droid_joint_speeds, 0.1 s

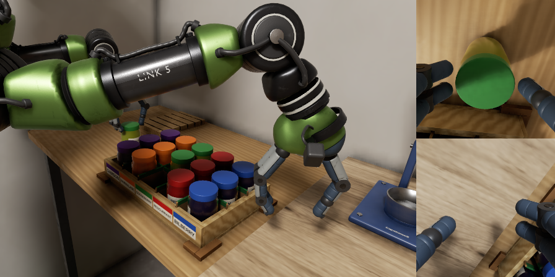R joints 40 -14 122 -10 -69 -165, 341 -459 141, 0 0 -100, -58 81 0, 56, tips 0 -37 146, 12 36 146, -12 36 146. L joints -21 -15 114 -17 -63 -153, 417 119 90, 0 0 -100, 100 5 0, 62, tips 0 40 146, 12 -38 147, -12 -39 147. Torso joints 785. Base. Camera -4 -600 380, 68 63 -38, 70 -72 5

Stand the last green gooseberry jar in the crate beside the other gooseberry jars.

[0.00, 0.00, 0.00, 0.00, 0.00, 0.00, 0.55, 0.000, 0.000, 0.000, 0.000, 0.000, 0.000, 0.000, 0.000, 0.000, 0.00, 0.00, 0.00, 0.00, 0.00, 0.00, 0.50, 0.000, 0.000, 0.000, 0.000, 0.000, 0.000, 0.000, 0.000, 0.000, 0.000, 0.000, 0.000, 0.00]
